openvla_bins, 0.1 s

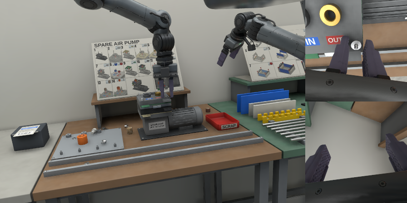R 356 -205 1224, -16 65 75, -73 44 -53, 94. L 59 -30 1036, 9 96 25, 99 -6 -11, 26. Base. Camera 1268, -9 -97 -24

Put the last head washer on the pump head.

128 128 128 128 128 128 255 128 126 127 128 128 128 70 128 128 128
